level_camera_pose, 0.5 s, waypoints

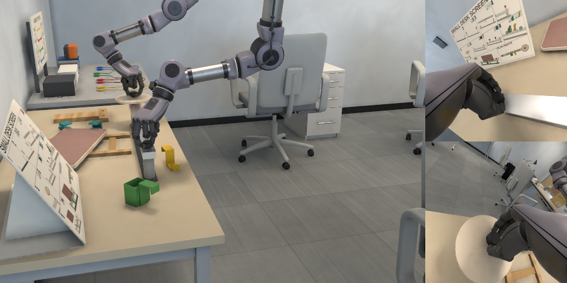R -330 438 1819, 0 100 2, 96 0 -29, 28, tips 15 25 124, 22 69 125, 5 68 125, -11 40 66, -27 37 59. L -205 466 1297, -1 100 0, 65 0 76, 26, tips 15 -26 124, 22 -65 126, 5 -68 125, -11 -40 66, -27 -37 59. Base. Camera 1336, 0 34 94, 100 1 0
R417610705500600502596500471028t500500500i500500500m500500500r500500500l500500500 L449617574499600500565500576026t500500500i500500500m500500500r500500500l500500500 B500500500

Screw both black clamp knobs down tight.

R418610705501600501540500408009t502524492i499486496m500487495r500500495l500500495 L450617575500600501600500492009t501476493i499513495m500512496r500500496l500500495
